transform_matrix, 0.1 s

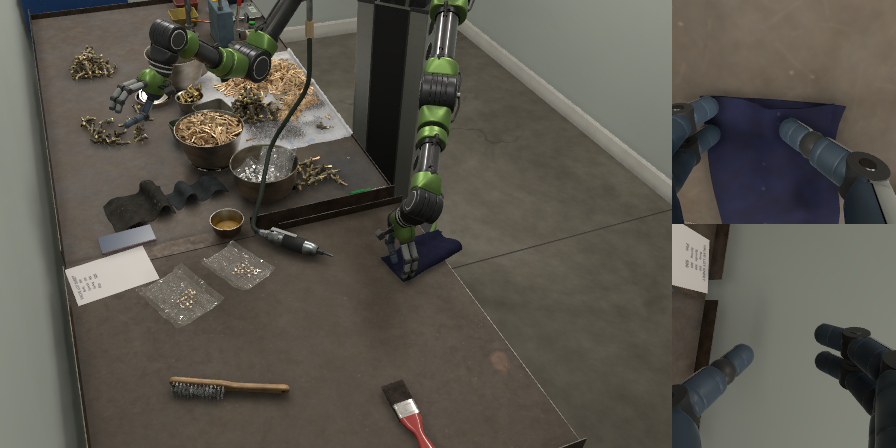R 826 -408 355, 89 -22 -39, 38 -9 92, 45, tips 0 -32 145, 12 31 146, -12 31 146. L 695 313 18, 9 -2 -100, -60 -80 -4, 44, tips 0 5 144, 12 -56 146, -12 -56 146. Camera 2031 684 1286, -71 -29 -64, -40 92 2
right matrix: 0.242 0.381 0.892 0.826 0.970 -0.093 -0.224 -0.408 -0.003 0.920 -0.392 0.355; gripper: 0.045; thumb: 0.000 -0.032 0.145; index: 0.012 0.031 0.146; middle: -0.012 0.031 0.146
left matrix: 0.793 -0.602 0.095 0.695 -0.603 -0.797 -0.019 0.313 0.087 -0.042 -0.995 0.018; gripper: 0.044; thumb: 0.000 0.005 0.144; index: 0.012 -0.056 0.146; middle: -0.012 -0.056 0.146

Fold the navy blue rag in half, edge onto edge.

right matrix: 0.242 0.382 0.892 0.827 0.970 -0.092 -0.224 -0.408 -0.003 0.920 -0.393 0.354; gripper: 0.046; index: 0.012 0.031 0.147; middle: -0.012 0.031 0.147
left matrix: 0.794 -0.602 0.090 0.694 -0.603 -0.798 -0.019 0.313 0.083 -0.039 -0.996 0.015; gripper: 0.053; thumb: 0.000 0.027 0.145; index: 0.012 -0.048 0.147; middle: -0.012 -0.047 0.147
